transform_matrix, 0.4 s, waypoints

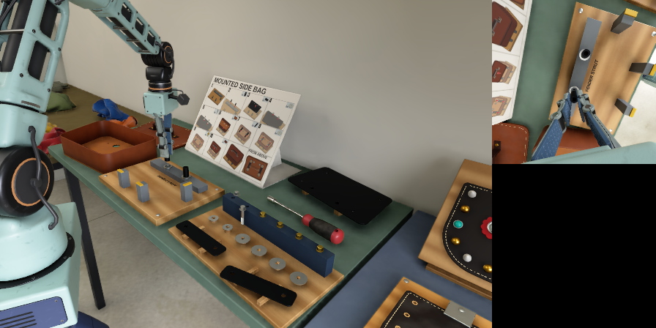R 342 405 95, 0 0 -100, -61 -80 0, 15. Base. Camera 194 -549 477, 36 83 -41, 92 -39 2
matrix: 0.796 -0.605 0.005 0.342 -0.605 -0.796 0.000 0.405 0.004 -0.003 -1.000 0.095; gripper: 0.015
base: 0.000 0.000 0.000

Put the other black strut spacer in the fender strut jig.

matrix: 0.796 -0.605 0.002 0.342 -0.605 -0.796 0.001 0.404 0.001 -0.002 -1.000 0.085; gripper: 0.000
